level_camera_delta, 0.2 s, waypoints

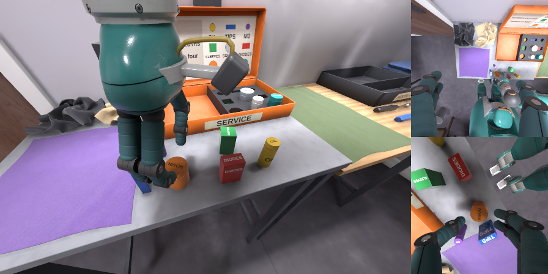R -49 151 132, 0 100 1, -23 1 -97, 50, tips 0 -34 146, 12 33 146, -12 33 147. L -240 -242 241, 0 100 0, 97 0 26, 126, tips 0 75 145, 12 -74 147, -12 -74 147. Base. Head -15 42. Camera 228, 0 67 74, 100 0 0

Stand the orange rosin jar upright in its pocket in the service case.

R500528502500500500499t500500500i500500500m500500500 L499501501500500500500 B500500500 E501500
